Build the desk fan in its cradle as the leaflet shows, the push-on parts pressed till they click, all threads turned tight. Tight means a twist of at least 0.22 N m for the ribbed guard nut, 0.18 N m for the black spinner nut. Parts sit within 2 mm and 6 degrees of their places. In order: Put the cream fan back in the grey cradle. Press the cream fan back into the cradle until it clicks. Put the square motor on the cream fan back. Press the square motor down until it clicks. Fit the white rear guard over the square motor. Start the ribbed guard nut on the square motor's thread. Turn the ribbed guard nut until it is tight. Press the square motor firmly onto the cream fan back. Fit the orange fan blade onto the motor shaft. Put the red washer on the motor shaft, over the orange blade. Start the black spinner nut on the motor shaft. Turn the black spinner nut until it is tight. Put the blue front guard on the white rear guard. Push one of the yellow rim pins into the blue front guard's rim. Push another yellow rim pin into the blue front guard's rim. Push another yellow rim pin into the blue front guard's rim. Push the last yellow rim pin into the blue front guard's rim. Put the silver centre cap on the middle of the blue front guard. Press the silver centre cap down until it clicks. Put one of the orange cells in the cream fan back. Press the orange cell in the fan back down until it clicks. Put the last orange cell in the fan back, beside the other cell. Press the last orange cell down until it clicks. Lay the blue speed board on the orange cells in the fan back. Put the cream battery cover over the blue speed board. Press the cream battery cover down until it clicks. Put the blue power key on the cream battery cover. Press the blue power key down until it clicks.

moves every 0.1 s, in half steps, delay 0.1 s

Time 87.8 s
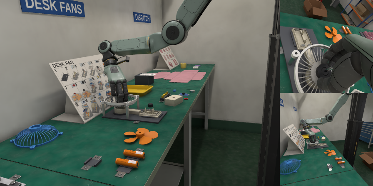C515 R474571495500600500530500405035t519528648i530582650m508582650r487548574e539499494

R500500500500554500500r500501497
R500500500500580500500
R500500500501592503500t502511498r500501497
R500500500501594503500
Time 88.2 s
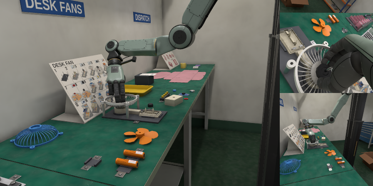C515 R474571495501600500486500401035t519529648i530582650m508582650r487549571e554507491

R500502500499592502500r500501497
R500502500499588502500
R500500500502580501500
R500500500502574501500r500501499
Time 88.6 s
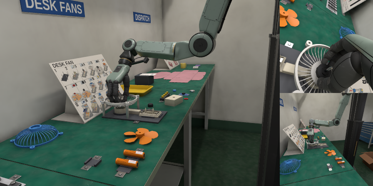C515 R474571495501600500422501437035t519528648i531582650m508582650r487551568e572514483

R499500502501570503500
R499500502501564503500
R499500502502560501500
R500500500502558501500
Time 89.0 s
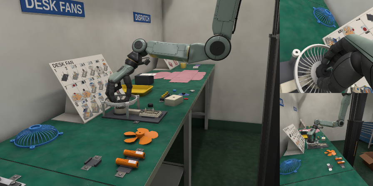C515 R474571495501600499402500482035t519528648i531582650m508582650r486551567e584516477

R500500500502554501500
R499500502502552501500
R499500502502552501500
R499500502500550500500
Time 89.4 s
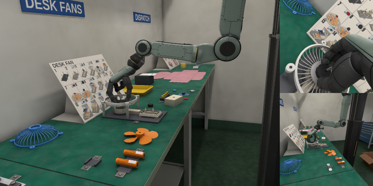C515 R474571495500600500402500518035t519528648i531582650m508582650r486551567e589517475

R499500502500552500500
R499500502502552501500
R499500502502552501500
R499502502500556500500
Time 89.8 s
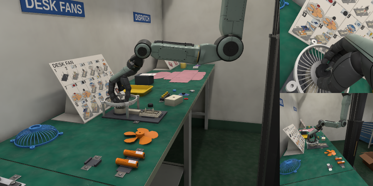C515 R474571495500600500419500558035t519528649i531582650m508582650r486551567e587517474

R499502502501560498500
R499502502501562498500
R499502502500546500500
R499502502500522500500
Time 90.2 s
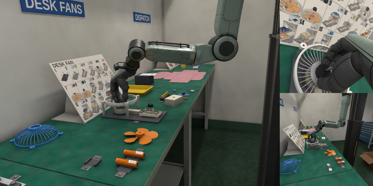C515 R474571495499600500447500585035t518528648i531581650m508581650r486551567e580516473

hold
R502502501501500498500
hold
R499500502t501506499i500498499m500498499
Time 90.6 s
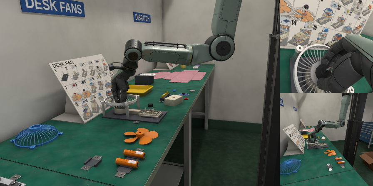C515 R474571495500600500452500588035t518528649i530581650m508581650r486551567e579516473

R499498502500496500500t499500500i499500500m500501500
Rt500499500i500501500
Rm500501500
R500500500498494499500t500500499i500501500m500501500
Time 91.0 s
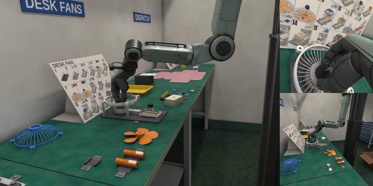C515 R474571496500600500450500587038t518525649i530582650m508582650r486551567e579516473

R501500498500488500500t500499500i500502500m500502500
R501500498500472500500t500497500i500504500m500504500
R502502501500452500500
R502502501500442500500t500499500i500503500m500503500r500498505
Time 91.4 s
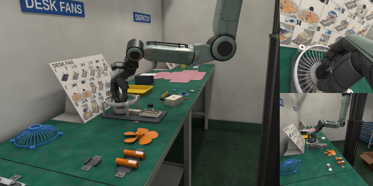C515 R474571496500600500433500574044t518523649i530586650m508586650r486551567e584517474

R502500501500442500500t501501500i500502500m500502500r500497507
R500500500500446500500r500498507
R500502500499448502500r500499506
R500500500499460502500r500500505
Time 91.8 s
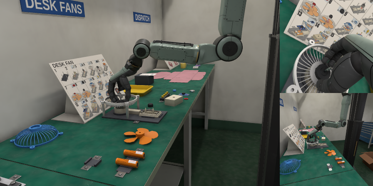C515 R474571495500600500408500539045t519524649i530588650m508588650r487548575e588517474

R500498500499480502500
R500500500r500500502
hold
Rr500500501
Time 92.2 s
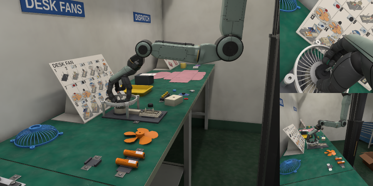C515 R474571496500600500405500531045t519524649i530588650m508588650r487548579e589517474

hold
hold
R503500499
hold
R500502500
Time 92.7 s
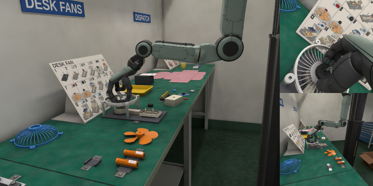C515 R474571495500600500405500531045t519524649i530588650m508588650r487548580e589517474

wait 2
Rt501502500i500499500m500499500
Rt501505500i500496500m500496500
hold
Rt500505500i500496500m500496500
Rt499500500i500496500m501496500
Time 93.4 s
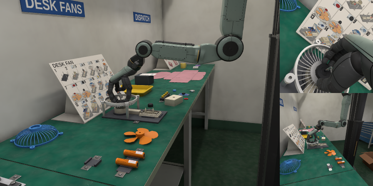C515 R474571495500600500405500531038t520527649i530584650m508584650r487548580e589517474

Rt500499500i500496500m501496500
Rt500501500i501500500m500501500
Rt501510498i500497499m500498499r500500499
Rt501519496i499493498m499494498r500500496
Rt502524494i498489497m499490496
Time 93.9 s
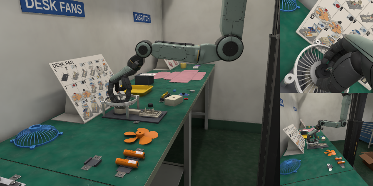C515 R474571495500600500405500531034t520529648i531582650m508582649r487548578e589517474

R500500500500502500500r500500496
R499500502500512500500i499489497m500489496r500500497
R497500501500522500500m500490497r500500497
R499500502502536501500r500501497
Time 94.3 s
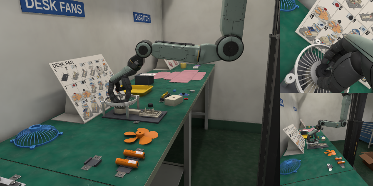C515 R474571495500600499408500539033t519530648i531582649m508581649r487549573e589517474

R500500500502548501500r500501497
R500500500500556500500
R499500502500558500500r500501497
R499500502501560498500
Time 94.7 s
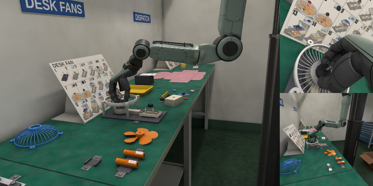C515 R474571495500600499427500568032t518530648i532581649m508581649r487550570e585517474

R499500502501564498500
R501500503500566500500t507522495r500502499
R501500503500568500500
R502500501501568498500t511523494i497490498m500489496r500501499
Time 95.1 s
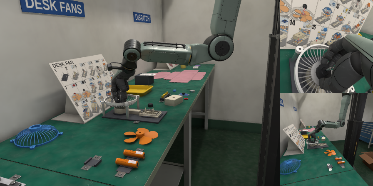C515 R475571496499600500473500596031t513530648i532581649m508580649r486552568e573515472

R497500501501564498500
R497500501499544497500t514522494m500492497
R496500500t517522495i497489497
hold
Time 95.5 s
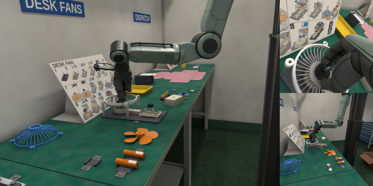C515 R475571496500600500504500600030t511531647i531581650m508579649r487552567e564513471

R495500501500502500500t519522495i498488497
R493500500
hold
Rt514520495i498490497m499496498
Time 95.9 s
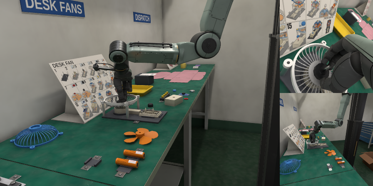C515 R476571496500600501505499600029t513531648i531581650m508577648r487552567e564513471

Rt507508499i499496499m500498499
Rt500499500i499500500m501500500
Ri500501500m501501500
Rt501499500m500501500
R494500499i500501500m500501500
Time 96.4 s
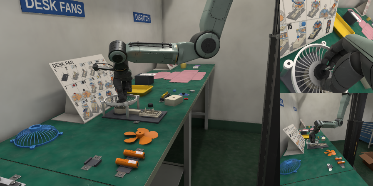C515 R475571496500600501505499600034t510528648i530583650m508579648r487552567e563512471

Rt503499500i500502500m500502500
Rt504496500i500505500m500506500r500499502
Rt507495500m500508500r500497507
Rt506497501m500507501r500497508
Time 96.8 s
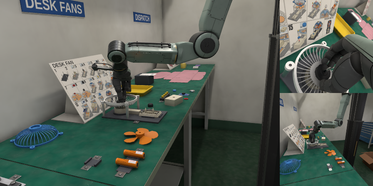C515 R474571496500600501505499600041t514525648i530586650m508584649r487551569e563512471

Rm500503501r500498508
Rt502501501m500500501r500500505
Rr500500504
hold
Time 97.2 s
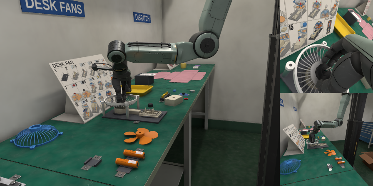C515 R474571496500600500505500600045t519524649i531588650m508588650r487549579e563512471

R500498500
R500484500
R500468500
R500460500
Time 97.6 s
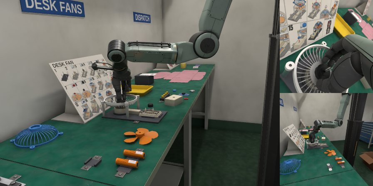C515 R474569496500600500505500600045t519524649i531588650m508588650r487548580e563512471

R500458500
R499460506500496500500
R497468512500488500500
R496480521498480499500
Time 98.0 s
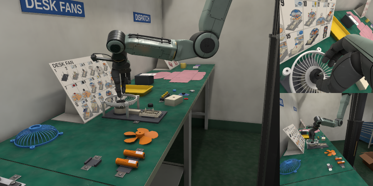C515 R474559497500600500501500600045t519524649i531588650m508588650r487548580e564513472

R495492527500474500500
R495500527500474500500
R495502523500478500500
R496500514502486501500
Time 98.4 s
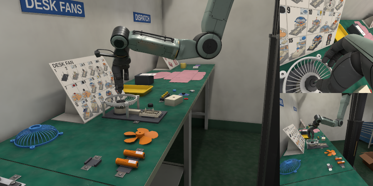C515 R473558502501600499484501599045t519524649i531588650m508588650r487548580e567514474

hold
hold
R500510500
R502518501
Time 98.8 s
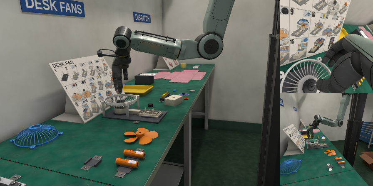C515 R473559503500600500480500598045t519524649i531588650m508588650r487548580e568514474

R502520501
R500518500
R500522500
R500528500
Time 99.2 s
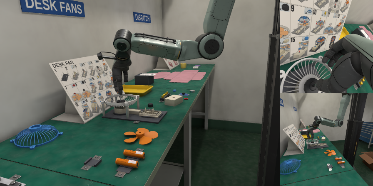C515 R473561503499600500480500598045t518524649i531588650m508588650r487548580e568514474

R502528501t502500500
Rt503499500
Rt504499501
hold
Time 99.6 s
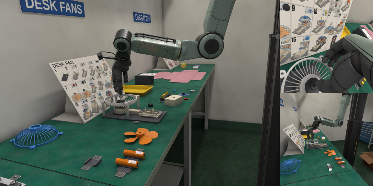C515 R472561503499600498480501598044t517524647i531588650m508588650r487548580e568514474

R504522500t505499502
R502506501t505499502
R502490501t505499502
R500476500
